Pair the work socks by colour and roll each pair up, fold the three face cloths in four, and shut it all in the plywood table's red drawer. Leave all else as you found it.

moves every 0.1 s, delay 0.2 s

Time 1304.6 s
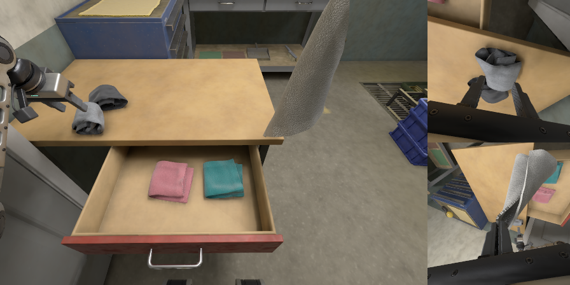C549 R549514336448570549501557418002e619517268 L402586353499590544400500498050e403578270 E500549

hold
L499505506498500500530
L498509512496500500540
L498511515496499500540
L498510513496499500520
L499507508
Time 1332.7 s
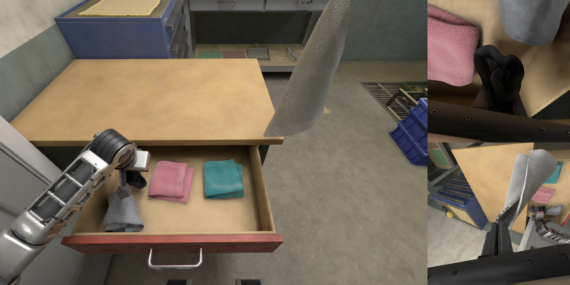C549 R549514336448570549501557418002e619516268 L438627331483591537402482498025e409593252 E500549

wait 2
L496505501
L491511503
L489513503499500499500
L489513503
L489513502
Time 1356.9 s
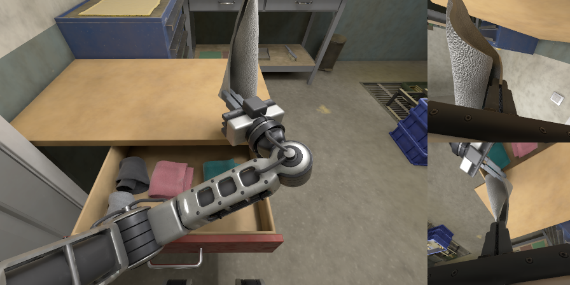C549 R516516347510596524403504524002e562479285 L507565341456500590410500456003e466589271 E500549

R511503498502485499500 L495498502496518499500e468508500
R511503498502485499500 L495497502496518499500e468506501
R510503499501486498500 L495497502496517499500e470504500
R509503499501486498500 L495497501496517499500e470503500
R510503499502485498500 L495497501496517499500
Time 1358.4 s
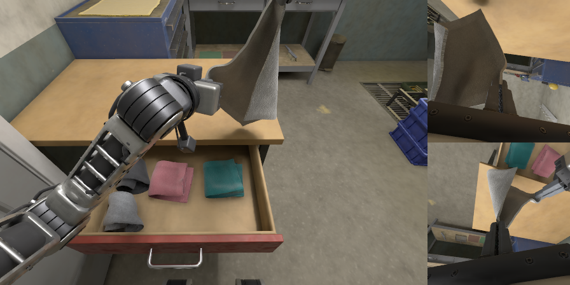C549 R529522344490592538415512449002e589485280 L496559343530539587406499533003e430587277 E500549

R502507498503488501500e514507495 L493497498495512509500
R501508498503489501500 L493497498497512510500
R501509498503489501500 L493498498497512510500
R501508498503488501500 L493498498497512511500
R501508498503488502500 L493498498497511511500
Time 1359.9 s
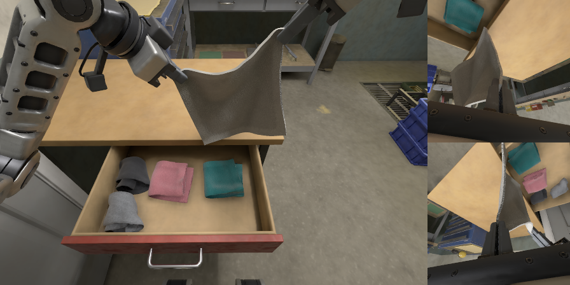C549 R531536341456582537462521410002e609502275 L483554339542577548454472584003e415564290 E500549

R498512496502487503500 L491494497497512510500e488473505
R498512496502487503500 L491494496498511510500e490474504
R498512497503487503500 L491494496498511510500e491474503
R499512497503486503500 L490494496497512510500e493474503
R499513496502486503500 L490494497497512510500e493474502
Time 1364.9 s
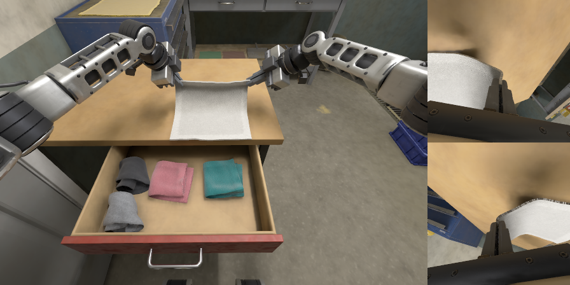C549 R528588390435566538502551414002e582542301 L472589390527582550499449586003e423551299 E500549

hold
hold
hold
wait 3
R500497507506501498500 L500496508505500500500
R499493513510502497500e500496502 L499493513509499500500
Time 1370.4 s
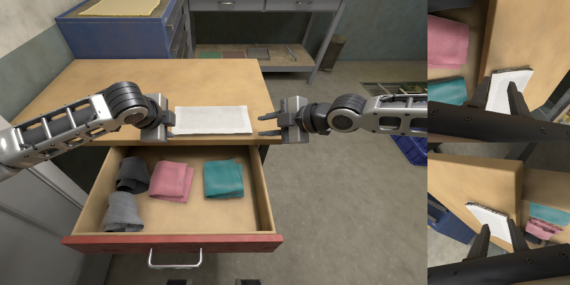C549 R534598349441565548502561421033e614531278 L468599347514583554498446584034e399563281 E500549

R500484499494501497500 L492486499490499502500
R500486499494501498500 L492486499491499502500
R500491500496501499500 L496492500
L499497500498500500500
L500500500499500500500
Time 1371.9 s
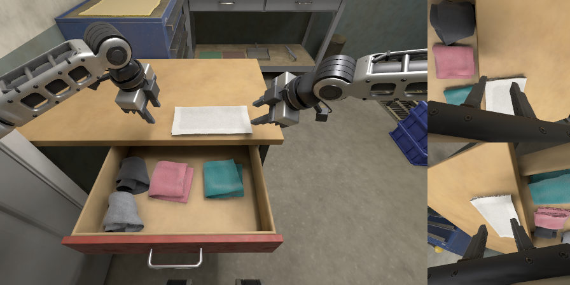C549 R527587351456576548483545412043e607521285 L457588352508595529518470594044e402552287 E500549

R483495504497515501500 L486495511496512505500
R483496504496514501500 L486495511496512505500
R482497505496514500503 L485495511496512505505
R478500506496516501500 L484495513498513506500
R474502506496517503504 L483496514499514506500
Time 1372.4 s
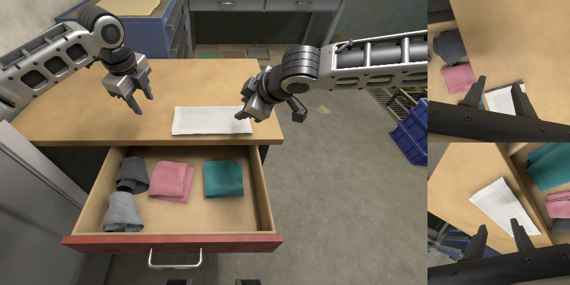C549 R518585353469579552459539417043e597520293 L450586358504598520540480589053e404548291 E500549

R472504506497517504500e464501517 L483496514500514506500
R471504507497517503500e464502515 L483496514500515505505
R471503507497518503500e461506514 L483496514500515505500
R471504507497518504500e462506511 L482497514500515506500
R471504507497517504503 L482496514501515506500
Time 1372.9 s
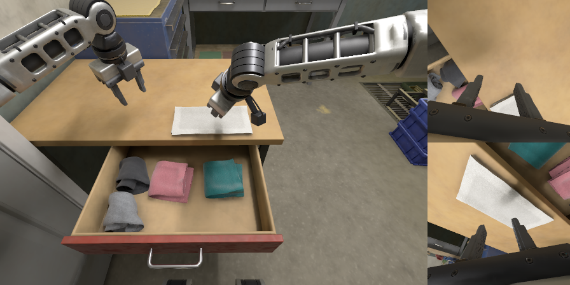C549 R503586356483582555434531432047e580521302 L440584365499598517564487575058e406543293 E500549

R472504506497517503504 L483496513501515505500
R475507505497517504500 L488498510501514504500
R478510506498517504500 L492500506501512504503
R480511506499517504500 L494500505501511504500
R479510506500517505500 L494500504501511503500
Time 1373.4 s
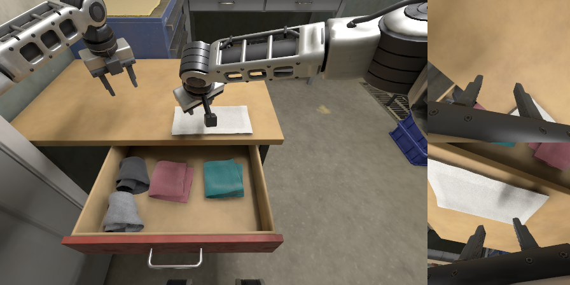C549 R488589360495584553413522456051e559525306 L432582372495598519583493555058e408540295 E500549

R479511506500517505503 L494501504501512503500
R479511506499517505500 L494501504501512503500
R479511506499517505500 L494500505501511503500
R481511505499516504500 L495500504501510503500
R488507503500510502500 L497500502501507502500
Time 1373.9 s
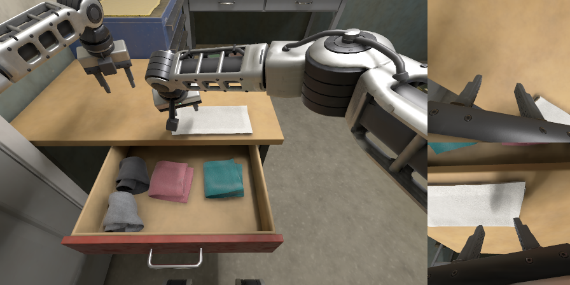C549 R477595363505586552402514486054e540533304 L429583374494597522593498536061e408539295 E500549

R496502501500503501500
hold
hold
R498507501500500501500
R497516501
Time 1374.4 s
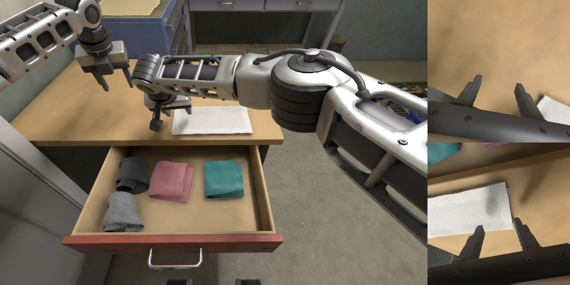C549 R473598364508586550401511498054e530537301 L428583375493597524596500528061e407539295 E500549

R496520501499499502500e494509497
R496518501499499502500
R498511500
hold
hold
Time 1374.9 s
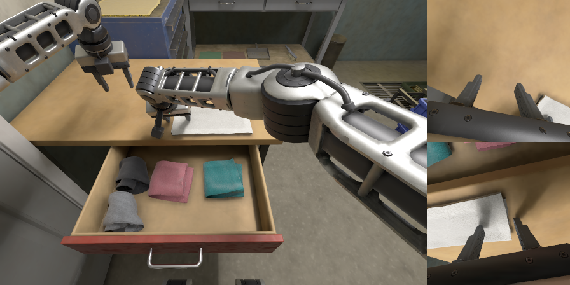C549 R471605364506587549400508498054e527540300 L428583375493597524596500528061e407539295 E500549

hold
R501500500500500500490
R503501500499501499500
R505501501499501498490
R506501500499500498500
R507501500500500497490
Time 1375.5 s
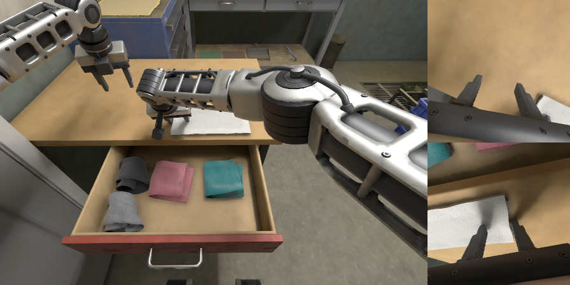C549 R472606364507587549400509498044e527541300 L428582375493597524596500528061e407539295 E500549

R507502501500500495490
R506502501500500495490
R507503501500500495490
R506503501500500496492
R503503500500500498492
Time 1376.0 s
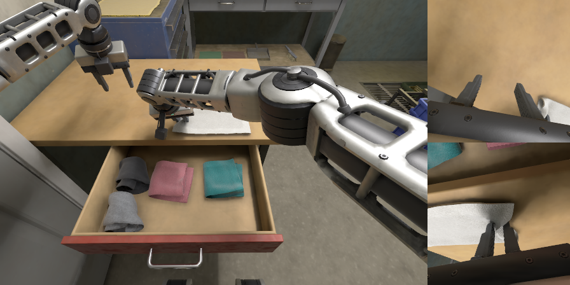C549 R475606364513587549401515498016e527541299 L428582375493597524596500528061e407539295 E500549

R501503500500500500495
R501503500499500500495
hold
hold
hold
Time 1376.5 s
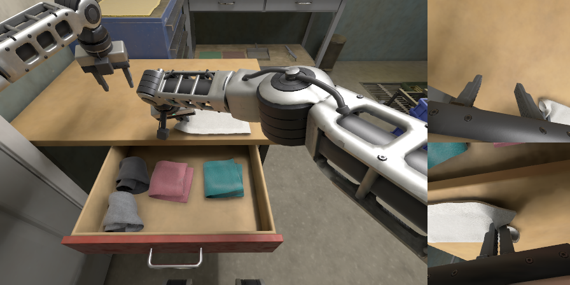C549 R476606365516586549402519498005e526541299 L428582375493597524596500528061e407539295 E500549

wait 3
R501495499497501503500
R503489499494501506500
R504485499493501507500
R503484499494501506500 L500500500
R502489499
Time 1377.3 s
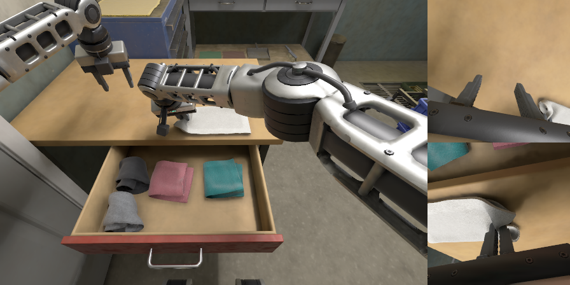C549 R477604364513588545401515498005e529539300 L428583375493597524596500528061e407539294 E500549

R501496500499500501500
hold
hold
hold
hold
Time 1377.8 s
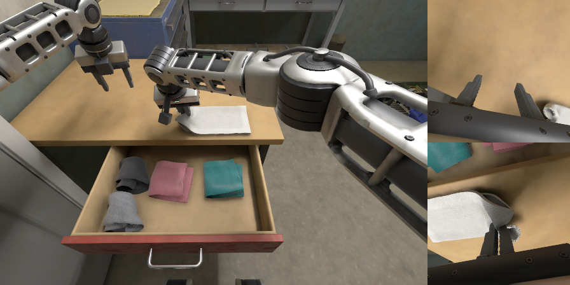C549 R478599364508591540401510498005e532537302 L428583375493597524596500528061e407539295 E500549

R505495500498500503500
R511489500496500505500
R514487501495500506500
R513488500495500506500
R513487500495500506500
R513488501496500506500
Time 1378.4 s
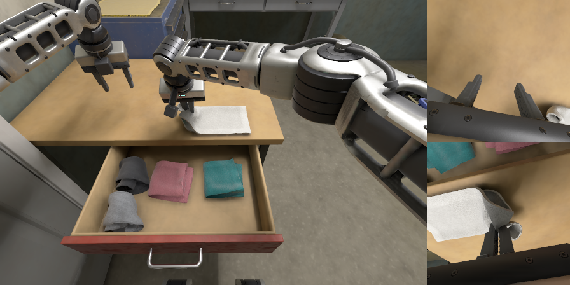C549 R482596364503593536400504498005e539535304 L428583375493597524596500528061e407539295 E500549

R508493501
R502498500499500501500
hold
R500500500
hold
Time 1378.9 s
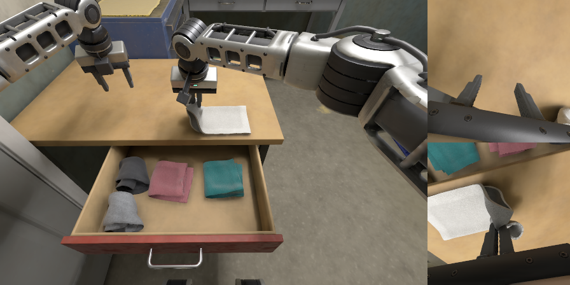C549 R487591364496595530400496497005e547534306 L428583375493597524596500528061e407539295 E500549

R501500500
R509497500497500503500
R519494500495500505500
R524492500493500507500e528497501
R523493500493500507500e526497500
R523496501496500507500
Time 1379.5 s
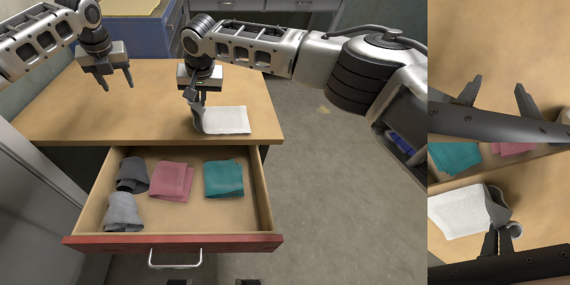C549 R491590365492596527400493498005e552533306 L428583375493597524596500528061e407539295 E500549

R523502500498500508500
R523504500499500509500
R522504500500500508500
R520508500500500508500
R518510501500500509500
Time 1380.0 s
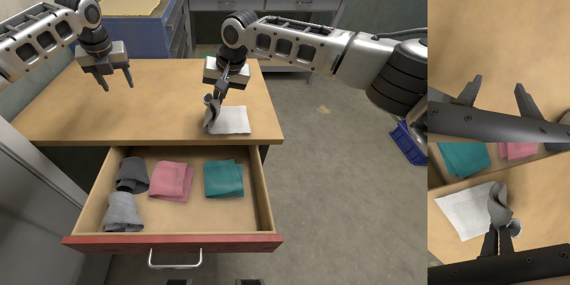C549 R503589365479596520402478499005e568535305 L428583375493597524596500528061e407539295 E500549

R517512501500500510500
R516512500500500510500
R514513500500500509500
R512514500500500509500
R512514500500500510500
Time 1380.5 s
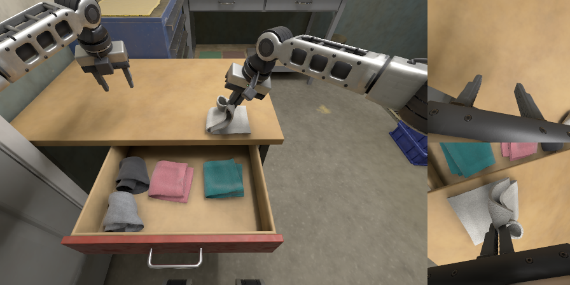C549 R513594365463591520407463499005e582542301 L428583375493597524596500528061e407539295 E500549

R512513500500500509500
R508509500500500506500
hold
hold
hold
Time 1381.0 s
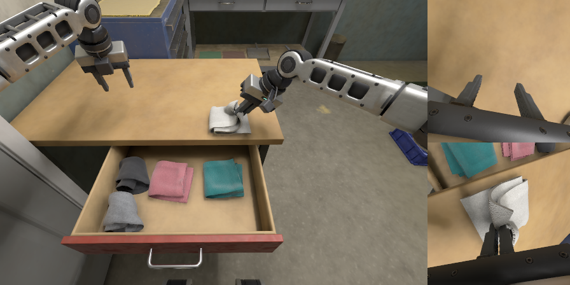C549 R519600365449584520414449498005e589549296 L428583375493597524596500528061e407539294 E500549

R500500500
hold
R502502500499499502500
R504504501499499503500
R504504500500500503500
hold
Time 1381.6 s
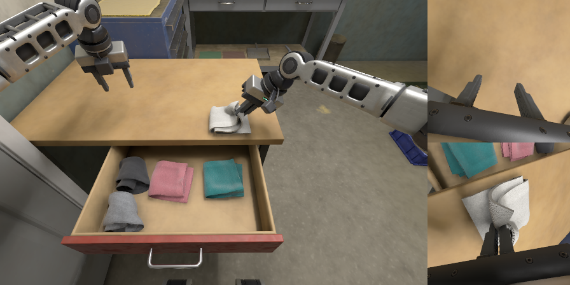C549 R520601365448583519415447498005e589550296 L428583375493597524596500528061e407539295 E500549

hold
hold
R500497501499500500528
R500494501
Re501494501
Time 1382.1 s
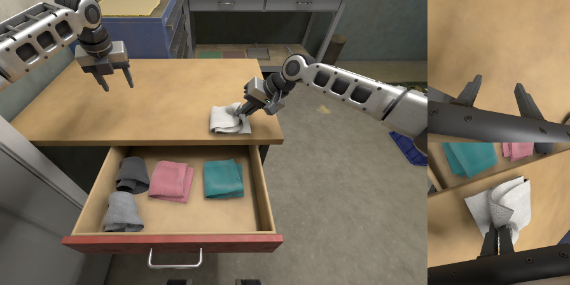C549 R520602365446582519416446498008e590551295 L428583375493597524596500528061e407539295 E500549

R502498500
R510494499
R519488497500500500503
R524485496
R523485497
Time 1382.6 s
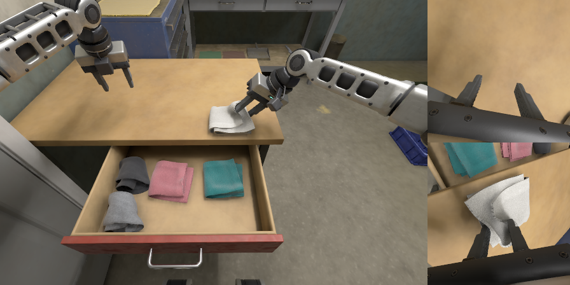C549 R522599365446582519416446499033e591549295 L428583375493597524596500528061e407539294 E500549

R520485497501500498500
R517483496501500495503
R515482496501500494500
R515482496501501493500
R516483496501501493500
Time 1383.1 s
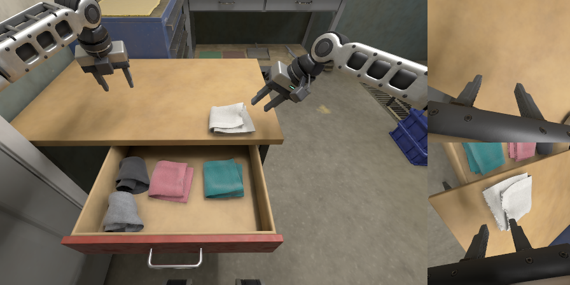C549 R534590363450584520414450498039e599545291 L428582375493597524596500528061e407539295 E500549

R515483496502500494500
R509489498501500497500
hold
hold
hold
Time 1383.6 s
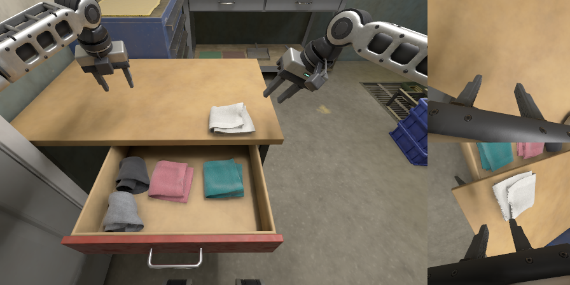C549 R541582361458588523409458498039e603539289 L428582375493597524596500528061e407539295 E500549

L517501497501502499500
L534503495501504498500
L542504494501506497500
L542504494501506497500
L541504493502506497500
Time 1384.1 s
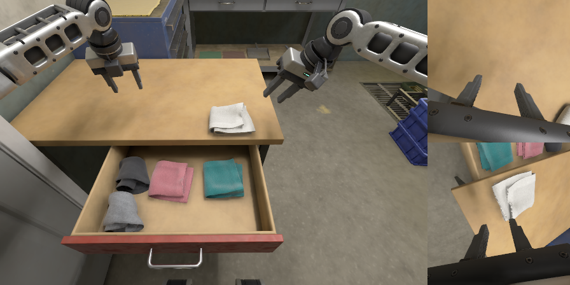C549 R541582362458588522409458498039e603539289 L437583373496597525597498524061e408540295 E500549

L541503494502506498500
L540503494501506498500
L541504494501505497500
L541505494502504497500
L541506495502504498500
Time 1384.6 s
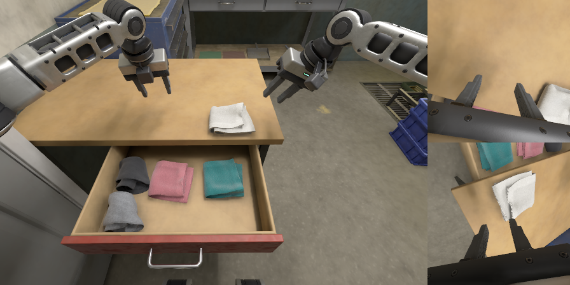C549 R541582362458588522409458498039e603539289 L459585370503596528599493513061e414543297 E500549

L542506495501503498500
L542506495501503498500e522501507
L542507495501503498500
L541507495501503498500
L542507495501503498500
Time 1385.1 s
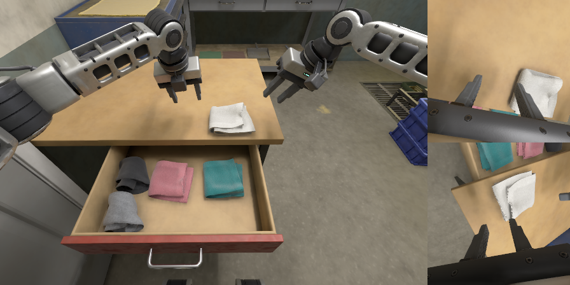C549 R541582362458588522409458498039e603539289 L482588367509595530599489506061e425546301 E500549

L539506495502502499500
L524504497501501499500
L508501499
hold
hold
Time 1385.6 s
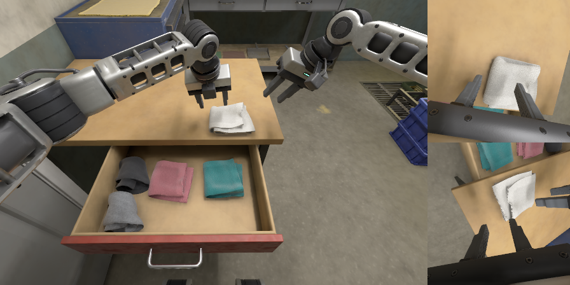C549 R541582362458588522409458498039e603539289 L499591365512594531599486503061e437547303 E500549

R495508494498499506497
R490516489497498513500
R488519487496497516497e507516490
R489518487496497515494
R488517487496497515500
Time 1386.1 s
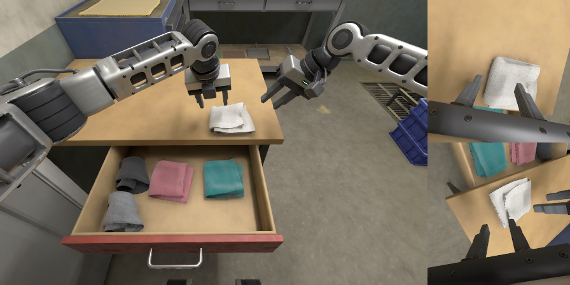C549 R538586358448583519415447498033e604542287 L500591365513594531599486503061e437547303 E500549

R488517488496497515500
R486517493497498512500
R482516498498499508496
R479516500499499506500
R481515500499499505500
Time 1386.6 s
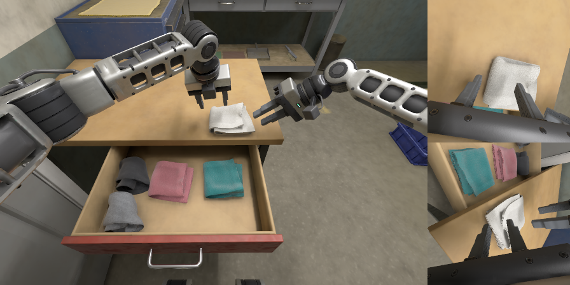C549 R531596353428568510431428498026e605552284 L499591365513594531599486503061e437548303 E500549

R488509499
R496503500500500501500
hold
hold
R493500500
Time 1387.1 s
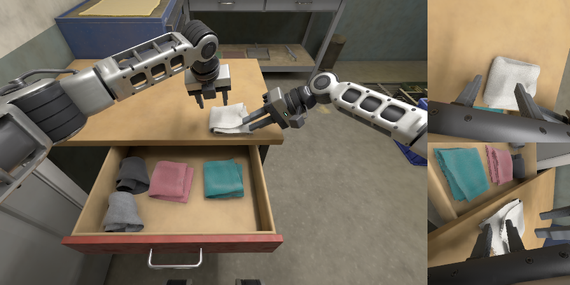C549 R525601353424564509436424498026e601557285 L500591365513594531599486503061e437548303 E500549

R486499500
R483499500
R485499500500500500484
R491500500
R497500500500500500494
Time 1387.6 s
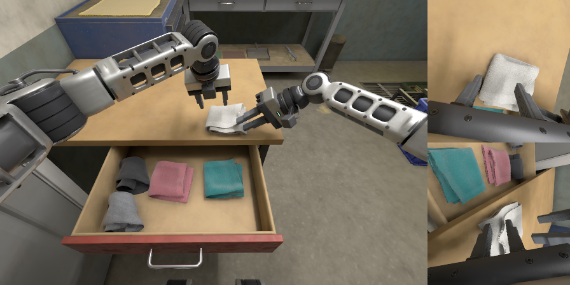C549 R520601353424564509436424499026e599558286 L500591365513594531599486503061e437548303 E500549

R500501500500500500495
R500501500
hold
hold
hold
R503501499
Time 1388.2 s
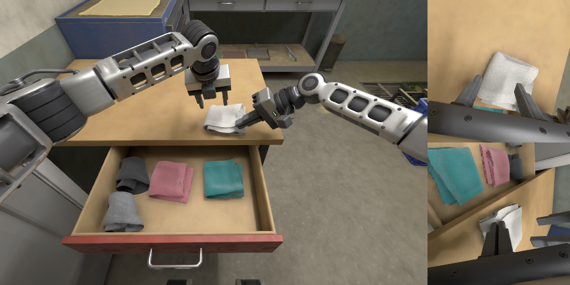C549 R518601353424564509436424498002e597558287 L500591365513594531599486503061e437548303 E500549

R506501499
R508500499
R508500499
R508501498499500500500
R507501498
R505501499
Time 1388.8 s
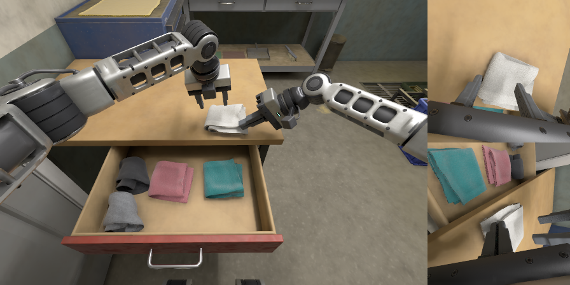C549 R520601353424564509436424499002e599558286 L500591365513594531599486503061e437548303 E500549

R502500500
hold
hold
R499499500501500501513
R501497501501500501518
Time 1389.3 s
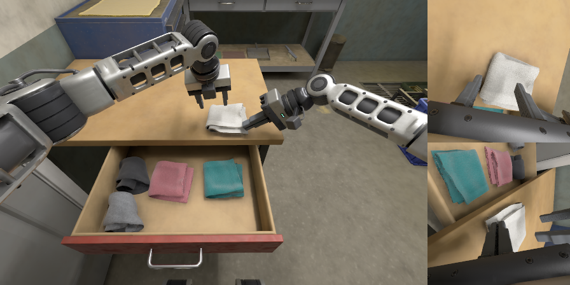C549 R523601352424564508436424499002e600558285 L500591365513594531599486503061e437548303 E500549

R512494501e507493498
R523489501500500499500
R528486499501501494500
R527483499503502489500
R526483498504503486500
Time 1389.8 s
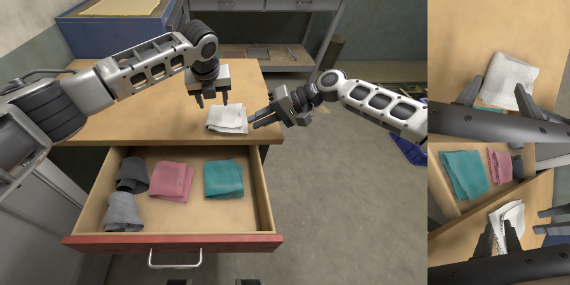C549 R529598352424565509435424499020e603556284 L499591365513594531599486503061e437547303 E500549

R526482498504503486504
R527482498503503486500
R525483498503503487500
R515490499502502492500
R505497500
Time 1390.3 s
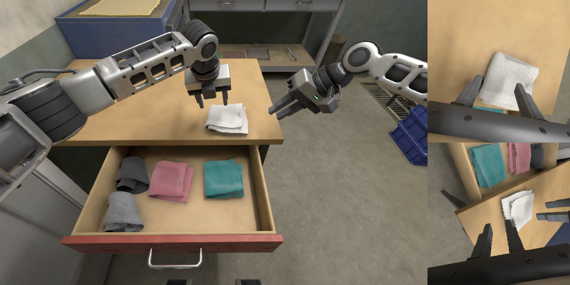C549 R543588352443580518418443498024e611545280 L500591365513594531599486503061e437547303 E500549

hold
R500500500
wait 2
R491503486501500495508
R481505472502500491517
R477505466502500489500
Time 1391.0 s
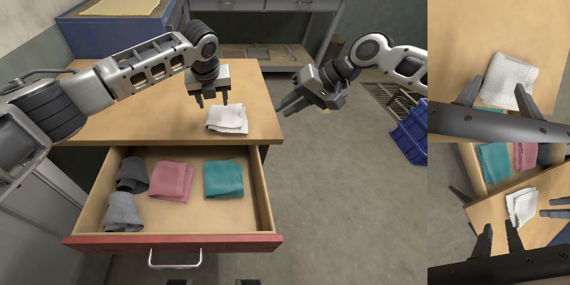C549 R546586351447583520416446498024e612543279 L500591365513594531599486503061e437547303 E500549

R478506467501501489509e499493503
R478506467501501489500
R477507468501501489505
R477514477501500490500
R477521486501500492504
